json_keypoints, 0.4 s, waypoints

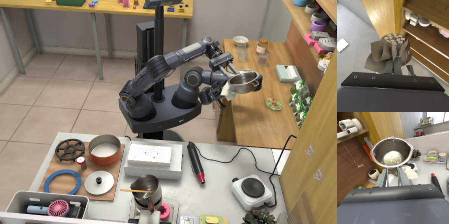R 406 188 387, 97 8 -24, 2 -98 -22, 33. L 439 167 361, 65 15 75, -37 92 13, 2. Base. Camera 1347 -624 1165, -68 35 -65, 43 90 3
{"right": {"points": [289.8, 178.3, 416.5, 405.2, 213.4, 393.1, 406.5, 161.7, 381.5]}, "left": {"points": [361.2, 148.4, 270.8, 434.6, 177.0, 362.1, 442.7, 156.8, 359.2]}, "base": [0.0, 0.0, 0.000]}

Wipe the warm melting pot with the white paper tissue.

{"right": {"points": [287.9, 162.7, 414.3, 401.9, 196.3, 388.3, 405.4, 156.2, 383.6]}, "left": {"points": [352.3, 163.5, 275.5, 429.7, 183.5, 365.9, 437.5, 159.9, 360.9]}}
